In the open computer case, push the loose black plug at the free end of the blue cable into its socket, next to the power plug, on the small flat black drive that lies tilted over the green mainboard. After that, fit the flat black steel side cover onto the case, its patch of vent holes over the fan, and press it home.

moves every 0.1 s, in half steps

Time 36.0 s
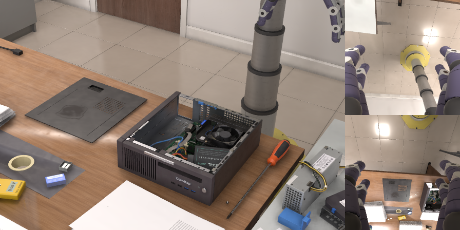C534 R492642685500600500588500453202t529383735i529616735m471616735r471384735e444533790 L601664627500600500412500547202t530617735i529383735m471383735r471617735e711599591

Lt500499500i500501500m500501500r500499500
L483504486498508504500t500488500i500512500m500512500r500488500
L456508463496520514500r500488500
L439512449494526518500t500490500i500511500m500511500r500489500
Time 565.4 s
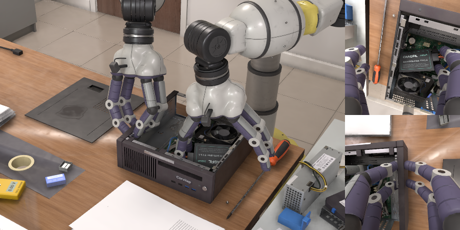C534 R478713555499593464416519551009t528480734i529515732m471520732r471493732e488639703 L537716529520598499407519532202t529616735i529385734m471384735r471614735e616632599

L498484494r500501500
L493476495496502495500r500502499
L495468497493502495500
L492464499492502494500
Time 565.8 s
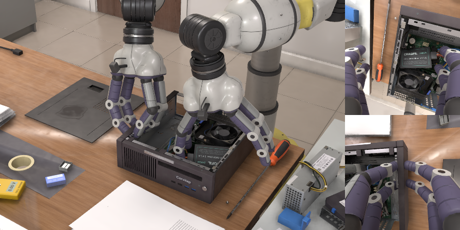C534 R478713555499593464416519551009t528480734i529515732m471520732r471493732e488639703 L536710528523597497408522532202t529616735i529385734m471384735r471615735e613629601

L493464498492502494500
L498464494492504494500
L505464491491504492500
L508462491491504492500
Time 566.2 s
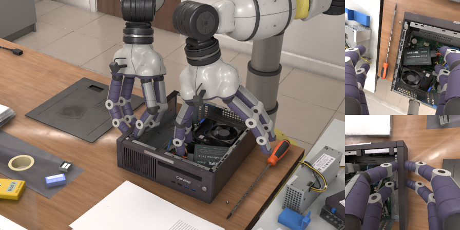C534 R478713555499593464416519551009t529480734i529515732m471520732r471493732e488639703 L536702527527596490410529533202t529616735i529385734m471384735r471615735e611625601

L508464491491506492500
L520476481491508492500
L534488472492508491500
L540492467494508492500
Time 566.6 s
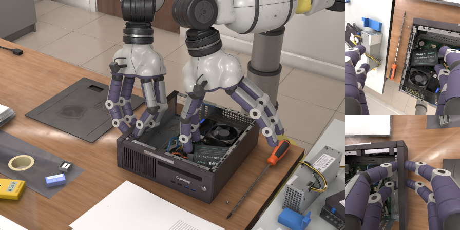C534 R478713555499593463416519551009t529480734i529516732m471520732r471493732e488639703 L541697523532593481414537535202t529616735i529385734m471384735r471615734e614622599

L540492467495508494500
L532498473496506495500
L526508478496504495500
L523512481496504495500
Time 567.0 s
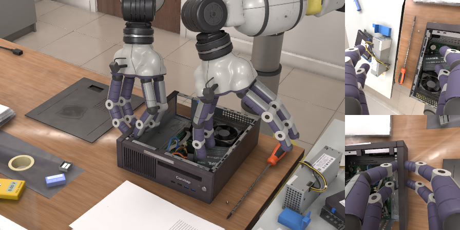C534 R478713555499593463416519551009t529480734i529515732m471520732r471493732e488639703 L548696516535591477417542538202t529616735i529385734m471384735r471615734e620622596

L521510482497504497500
L514504488
hold
L500500500
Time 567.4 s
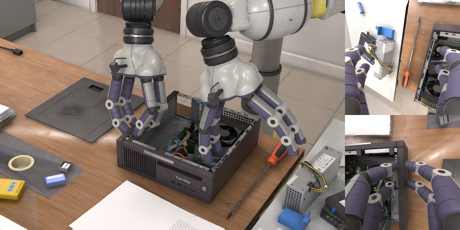C534 R478713555499593463416519551009t529480734i529515732m471520732r471493732e488639703 L551697513536590475419543539202t529616735i529385734m471384735r471615734e622623595

hold
hold
hold
L489496509500498500500
L480492517501496502500
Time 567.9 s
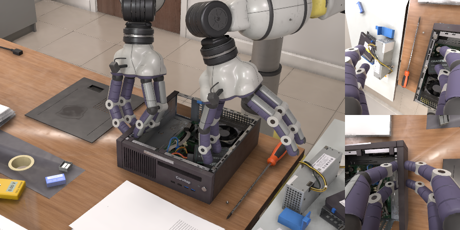C534 R478713555499593464416519551009t529481734i529516732m471520732r471493732e488639703 L551697514536590475418543538202t529616735i529385734m471384735r471615734e622623596

L474488522503496503500
L475490521504496505500
L469498526505494506500
L463506531505492506500
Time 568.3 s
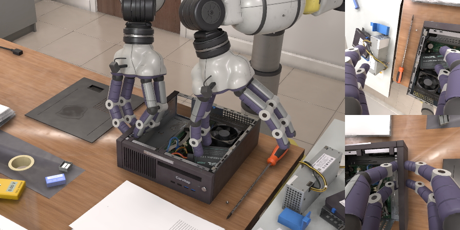C534 R478713555499593464416519551009t529480734i529516732m471519732r471493732e488639703 L545696519533592479415539536202t529616735i529385734m471384735r471615734e618622598

L460510533507492505500
L463512531508492506500
L474520522509492508500
L487532513511494509500
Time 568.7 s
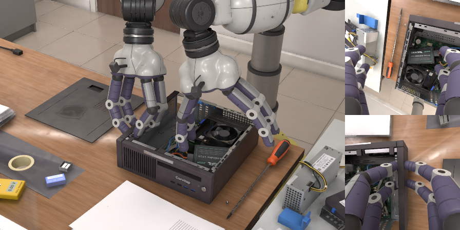C534 R478713555499593463416519551009t529480734i529516732m471519732r471493732e488639703 L537699526530594487411533533202t529616735i529385734m471384735r471615734e611623601

L494540508513494510500
L494540508513494510500
L495532507509498508500
L498526504504500507500
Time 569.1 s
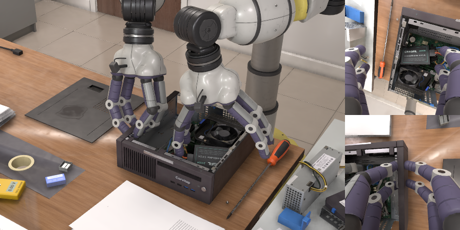C534 R478713555499593463416519551009t529480734i529516732m471519732r471493732e488639703 L535706528525597496408525532202t529616735i529385734m471384735r471615734e609626603

L500520500501500504500
L500520500501500504500
L500520500504500505500
L502520499504498505500
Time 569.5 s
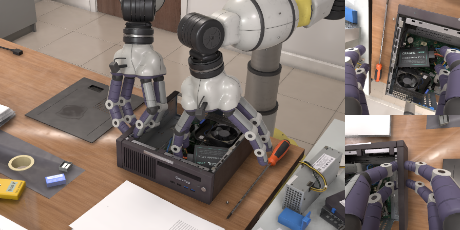C534 R478713555499593463416519551009t529480734i529516732m471519732r471493732e488639703 L535712529521598498408520533202t529616735i529385734m471384735r471615734e612629601

L500512500
L498504501
hold
hold
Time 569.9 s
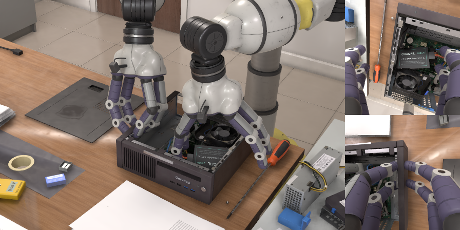C534 R478713555499593463416519551009t529481734i529516732m471519732r471493732e488639703 L535713529520598499407519532202t529616735i529385734m471384735r471615734e612630601

L502504499
L504508499
L506510501
L504508502e510514497
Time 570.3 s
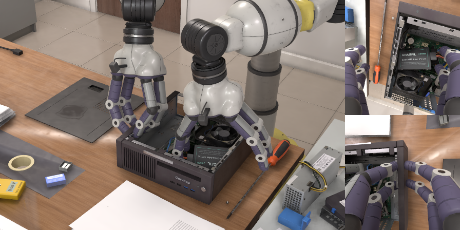C534 R478713555499593463416519551009t529481734i529516732m471519732r471493732e488639703 L536715529520598499407519532202t529616735i529385734m471384735r471615734e613631601

L501506502
L501508502
L501506502
L500506500
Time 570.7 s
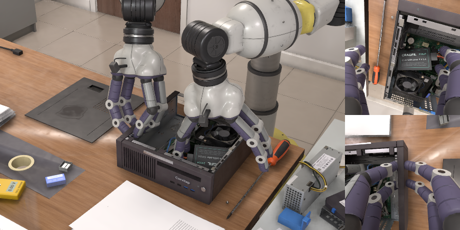C534 R478713555499593463416519551009t529481734i529516732m471519732r471493732e488639703 L536716529520598499407519532202t529616735i529385734m471384735r471615734e614633600

L502506499
L500506500
Lt500499500
hold
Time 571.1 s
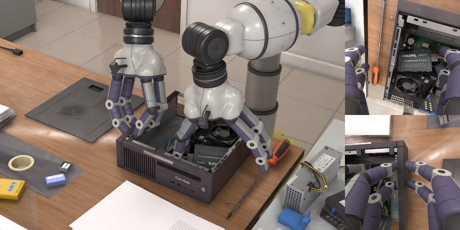C534 R478713555499593463416519551009t529481734i529516732m471519732r471493732e488639703 L536717529519598499407519532202t529616735i529385734m471384735r471615734e614633600

hold
L502500499
hold
L502500496
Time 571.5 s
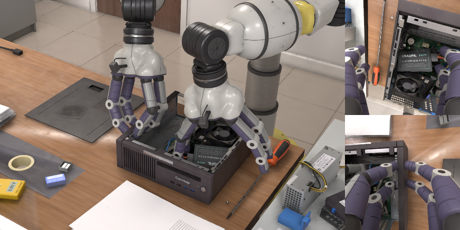C534 R478713555499593463416519551009t529481734i529516732m471519732r471493732e488639703 L536717529519598499407519532202t529616734i529385734m471384735r471615734e614633600

hold
L500502497
L499500498t501499500
L499500498
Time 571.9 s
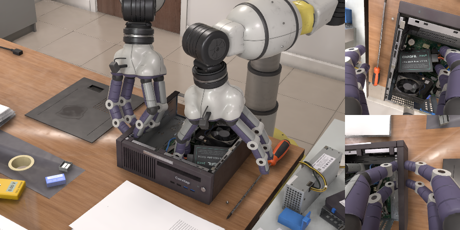C534 R478713555499593463416519551009t529481734i529516732m471519732r471493732e488639703 L536717528519598499407519532202t530615735i529385734m471384735r471615734e613633601

hold
hold
Lt500501500
hold
L502502499
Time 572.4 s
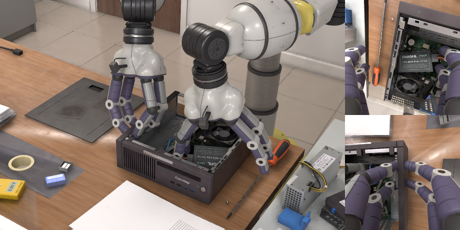C534 R478713555499593463416519551009t529481734i529516732m471519732r471493732e488639703 L536717528519598499407519532202t530615735i529385734m471384735r471615734e613633601

Lt499500500
hold
hold
L501500502
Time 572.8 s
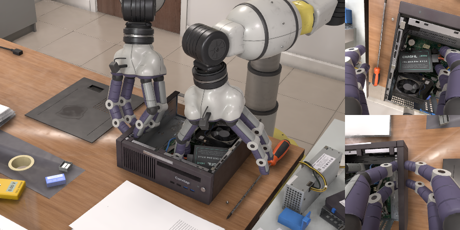C534 R478713555499593463416519551009t529481734i529516732m471519732r471493732e488639703 L536717528520598499407519532202t529615734i529385734m471384735r471615734e613633601

hold
L501500502
L501500502
L503500503
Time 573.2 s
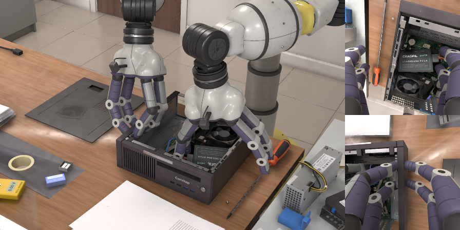C534 R478713555499593463416519551009t529481734i529516732m471519732r471493732e488639703 L537717528520598499407519532202t529616734i529385734m471384735r471615734e614633600

hold
L503500500t501500500
hold
hold
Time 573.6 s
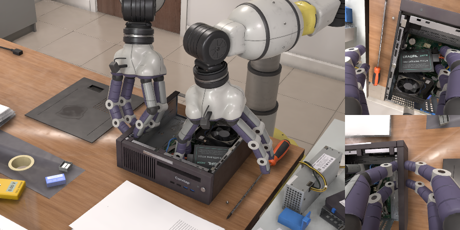C534 R478713555499593463416519551009t529481734i529516732m471519732r471493732e488639703 L537717528519598499407519532202t530616734i529385734m471384735r471615734e615633600

L502500499
hold
Lt500499501
hold
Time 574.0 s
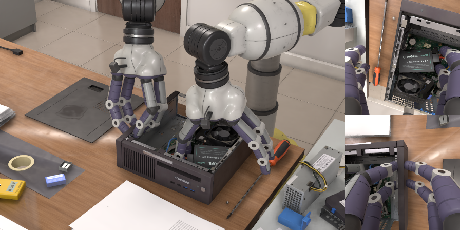C534 R478713555499593463416519551009t529481734i529516732m471519732r471493732e488639703 L537717528519598499407519532202t530616734i529385734m471384735r471615734e615633600

L501500502
L503498503497502500500t499498500
Ri500463480m500464482r500532482 L504496502
hold
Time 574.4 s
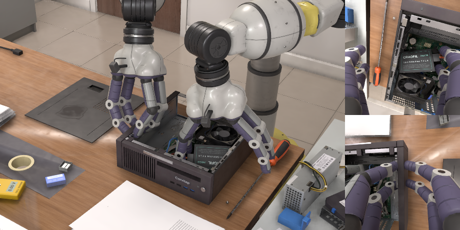C534 R478713555499593463416519551009t529481734i529516732m471519732r471493732e488639703 L538717528519598497407519532202t529615735i529385734m471384735r471616734e618633598

L501498502498500501500r500499501
L501500504
hold
L501502504500502500500
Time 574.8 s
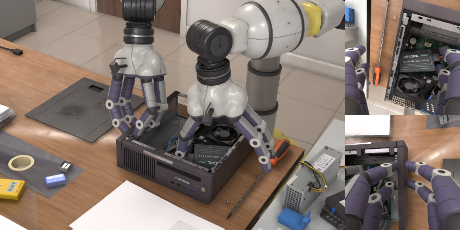C534 R478713555499593463416519551009t529481734i529516732m471519732r471493732e488639703 L538716528519598496407519532202t529615735i529385734m471384735r471616735e620634597

L501502504498502501500t500500501
L501502504497502500500
L501500504
L501502504500502500500t500500499
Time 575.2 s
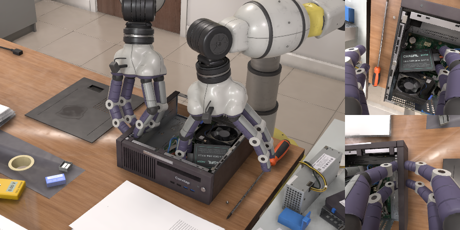C534 R478713555499593463416519551009t529481734i529516732m471519732r471493732e488639703 L538716529518598494407519532202t529615735i529385734m471384735r471616735e623635596

Lr500498500
hold
hold
L501500502
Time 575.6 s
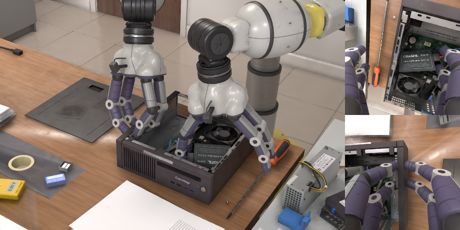C534 R478713555499593463416519551009t529481734i529516732m471519732r471493732e488639703 L538717529518598494407518532202t529615734i529385734m471384735r471616734e624635596

hold
L500500500499502498500
hold
L500502497497502500500
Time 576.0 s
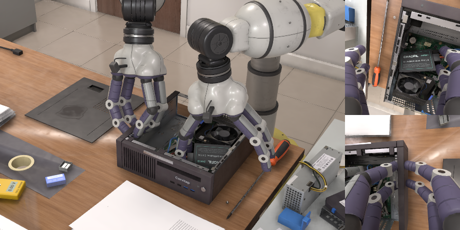C534 R478713555499593463416519551009t529481734i529516732m471519732r471493732e488639703 L538717529518598494407519531202t529615734i529385734m471384735r471616734e624635596

Lr500498501
L502502499498502501500
L499502498
L500502497497502500500
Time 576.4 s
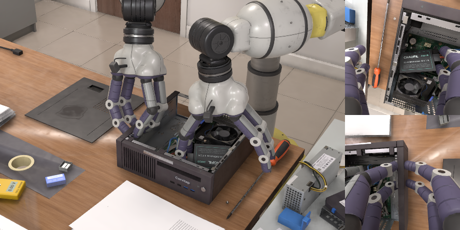C534 R478713555499593463416519551009t529481734i529516732m471519732r471493732e488639703 L538717529517598492407518532202t529615734i529385734m471384735r471615735e625635595

L500502497497502500500
L500502497
hold
L499502498497502500500
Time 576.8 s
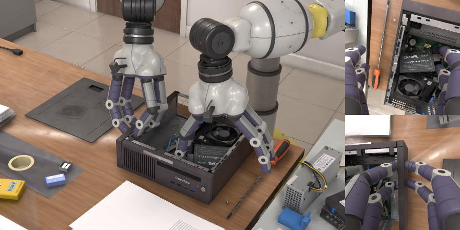C534 R478713555499593463416519551009t529481734i529516732m471519732r471493732e488639703 L538717528516598491407518532202t529615734i529385734m471384735r471615735e626635595

Lt500500501
L503502500499500498500
hold
hold
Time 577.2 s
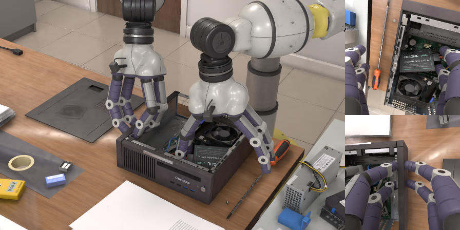C534 R478713555499593463416519551009t529481734i529516732m471519732r471493732e488639703 L538717528516598490407518532202t529615735i529385734m471384735r471615735e627635594

hold
L502504499t500500499
L502504499497500497500
R497502497 L504506499
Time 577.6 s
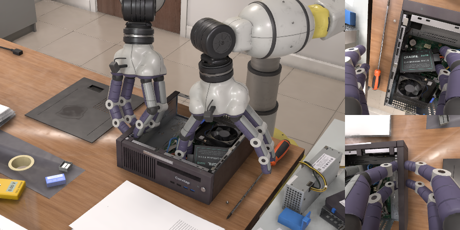C534 R478713555499593463416519551009t529481734i529516732m471519732r471493732e488639703 L538717528516598490407518532202t529616734i529385734m471384735r471616734e627635594

hold
L504508499497500497500
Lt501499501
R496502498 L503508500496502495500
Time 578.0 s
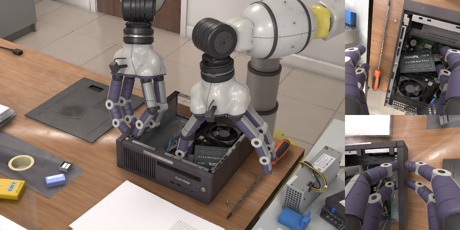C534 R478713555499593463416519551009t529480734i529516732m471519732r471493732e489639703 L538717528515598489407518532202t530616734i529385734m471384735r471617734e629636594

Lt500498501
Lr500496502
hold
Lr500495502
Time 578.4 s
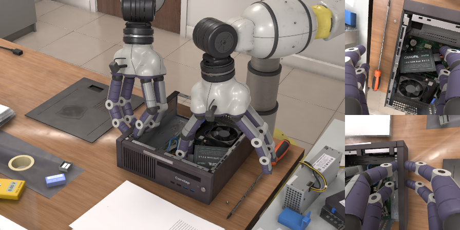C534 R477713555499593463416519551009t529480734i529516732m471519732r471493732e489639703 L538717528514598489407517532202t530616734i529385734m471384735r471617734e629636594

L503508497
hold
R496504498 Lt500498501r500494502
L504508499496500493500
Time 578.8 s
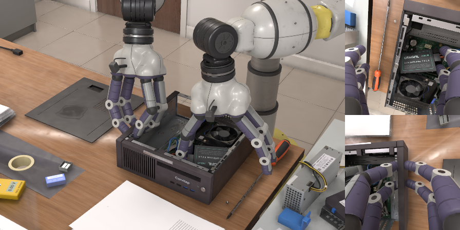C534 R477713555499593463416519551009t529480734i529516732m471519732r471493732e489639703 L538717528514598489407517533202t530616734i529385734m471384735r471617734e629636594

R494504499 L506508498
Re481508511 L505510496498500491500r500493502
R494506499 L506510495
L506510498495500491500r500492503
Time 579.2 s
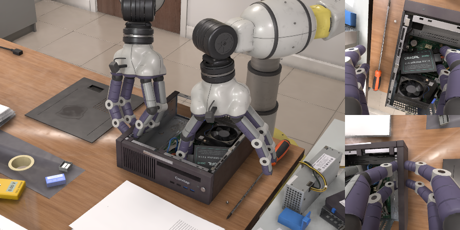C534 R477713555499593463416519551009t529480734i529515732m471519732r471493732e488638703 L538717527515598490407518533202t530616735i529385734m471384735r471618734e628636594

R494506499 L507510496t499497501r500491503
hold
R492506499 Lt499496501r500490503
hold
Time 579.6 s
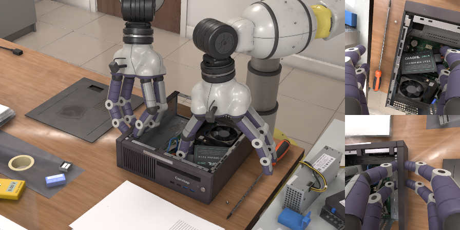C534 R477713555499593463416520551009t529480734i529515732m471519732r471492732e488639703 L539717527515598489407518533202t529617734i529385734m471384735r471618733e629636594

Lr500489504
Lt500495501
Lr500489504
R494506499 L503508500498500491500
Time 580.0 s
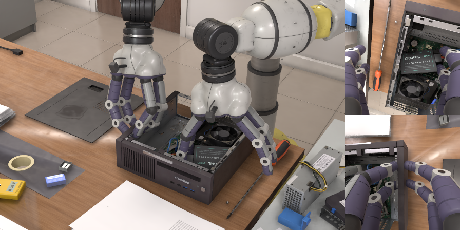C534 R477713555499593463416520551009t529480734i529515732m471519732r471492732e488639703 L539717527515598489407518533202t529616734i529385734m471384735r471617734e629636594

L501506502r500488504
R496504498 L498506501499500493500
L498504501499500493500
R497504497 L500504503501500494500t500498501r500492503
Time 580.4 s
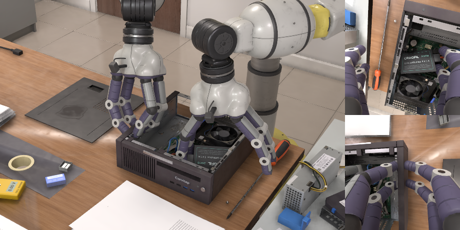C534 R477713555499593463416519551009t529480734i529515732m471519732r471493732e488638703 L538717527515598491407517532202t529613735i529385734m471384735r471612735e627635595

R499504498 L498502504501500494500r500494503
R500502497 L498500504t500500501
L497500503502502496500r500497501
Lt500501500r500499500
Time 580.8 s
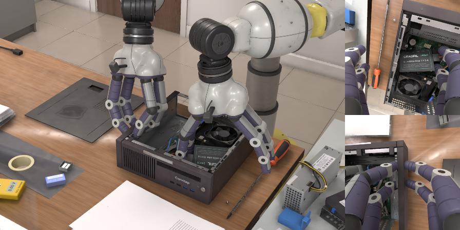C534 R477713555499593463416519551009t529481734i529516732m471519732r471493732e488638703 L537717528516598493407518532202t529613736i529385734m471384735r471610737e625635595

R500502497 Lt501501500r500500499
Lt501502499r500501499
Lr500501500
Lt500502499r500501500
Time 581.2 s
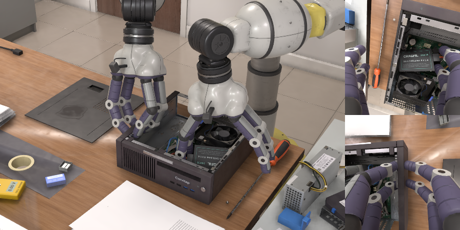C534 R477713555499593463416519551009t529481734i529516732m471519732r471493732e488638703 L537717528517598493407518532202t530614735i529385734m471384735r471613735e624635596

Lr500501500
hold
Lt499501500
Lr500500499
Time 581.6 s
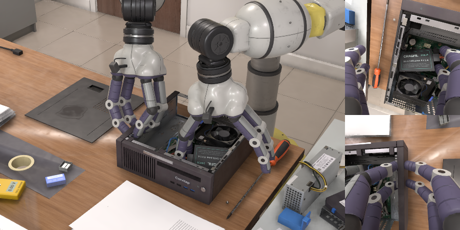C534 R478713555499593463416519551009t529481734i529516732m471519732r471493732e488639703 L537717528517598493407518532202t530615735i529385734m471384735r471614735e624635596

hold
Lt500499500r500501500
L499500506500496500500
L501502510503488500500
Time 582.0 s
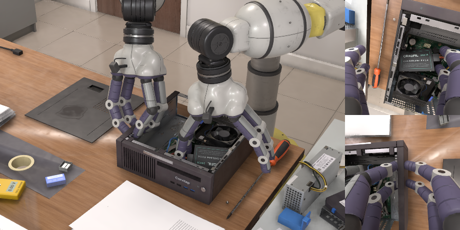C534 R478713555499593463416519551009t529481734i529516732m471519732r471493732e488639703 L537717529517598493407518531202t529615735i529385734m471384735r471616735e624635596

Rt501532483i501464481m501464482r501533482 L502502512503486500500
L500502513503486500500
L502502514503486500500
L500502516504486502500
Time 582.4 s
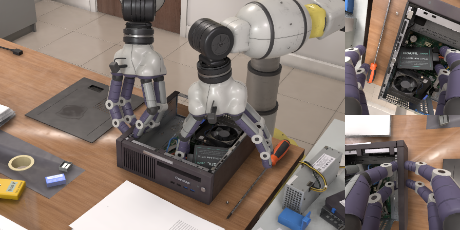C534 R478713555499593463416519551009t529481734i529516732m471519732r471493732e488638703 L538717532517599497404517520202t529615735i529385734m471384735r471615735e624635596

L499502514504486502500
L499502511504488502500
L499502508503492500500
hold
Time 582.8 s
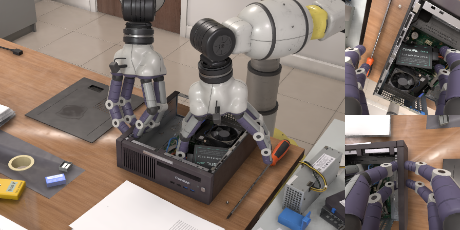C534 R478713555499593463416519551009t529481734i529516732m471519732r471493732e488638703 L537717534516599500402515512202t529615735i529385734m471384735r471615735e625636595

Lr500501499
hold
hold
L500500497497504500500r500502499
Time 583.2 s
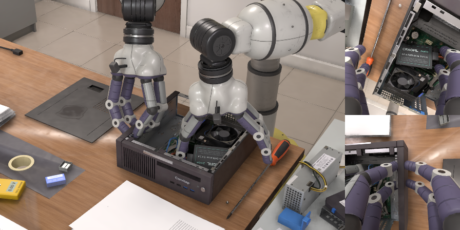C534 R478713555499593463416519551009t529481734i529516732m471519732r471493732e488638703 L537717534516599500402515512202t529615735i529385734m471384735r471614735e625636596

L502498493497510500500
L502498490497512500500
L504498489497512500500
L504498492498512501500
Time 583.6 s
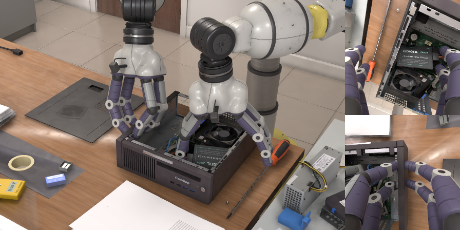C534 R478713555499593463416519551009t529481734i529516732m471519732r471493732e488638703 L538717532516599497403516519202t529615735i529385734m471384735r471616734e626636595

L504500492498512501500
L501500492498512501500
L499502493498512501500
L501502492498510501500r500499501
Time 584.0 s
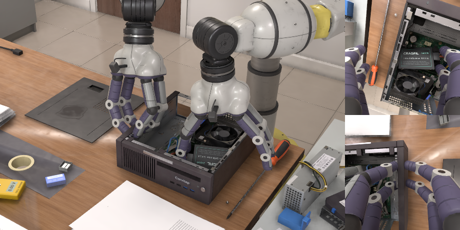C534 R478713555499593463416519551009t529481734i529516732m471519732r471493732e488638703 L538717531515599494405516526202t529615735i529385734m471384735r471617734e628636594

L501502492497510500500
L501500492497510500500r500498501
L501500492497510500500r500497501
L501502492498512501500
